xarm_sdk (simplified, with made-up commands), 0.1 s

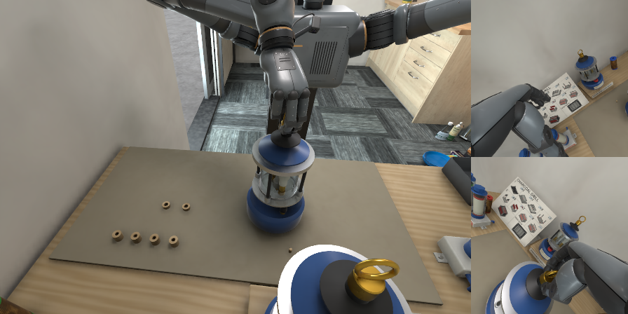R 547 -109 303, 0 0 -100, 97 24 0, 14, tips 15 31 123, 25 64 125, 6 60 124, -13 42 57. L 540 198 501, -1 0 -100, -100 0 1, 96, tips 17 13 122, 29 -106 123, 6 -107 125, -18 -107 121. Base. Camera 952 -176 562, -75 -7 -66, -8 100 -2
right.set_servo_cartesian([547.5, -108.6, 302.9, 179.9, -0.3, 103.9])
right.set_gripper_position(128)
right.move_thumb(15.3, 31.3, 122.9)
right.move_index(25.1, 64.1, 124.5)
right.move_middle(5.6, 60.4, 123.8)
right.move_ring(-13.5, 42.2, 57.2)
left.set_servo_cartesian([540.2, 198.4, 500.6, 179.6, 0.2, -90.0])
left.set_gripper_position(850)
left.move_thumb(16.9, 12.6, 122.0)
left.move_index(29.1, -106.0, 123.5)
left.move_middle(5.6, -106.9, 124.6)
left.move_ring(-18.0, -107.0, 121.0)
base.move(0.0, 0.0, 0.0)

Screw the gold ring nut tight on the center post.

right.set_servo_cartesian([549.1, -105.9, 302.8, 180.0, 0.2, 79.9])
right.set_gripper_position(1)
right.move_thumb(19.7, 49.5, 116.9)
right.move_index(24.2, 54.3, 121.7)
right.move_middle(5.6, 53.7, 120.7)
right.move_ring(-13.4, 42.8, 56.5)
left.set_servo_cartesian([540.8, 199.8, 500.1, 179.6, 0.1, -90.0])
base.move(-0.2, 0.0, 0.0)
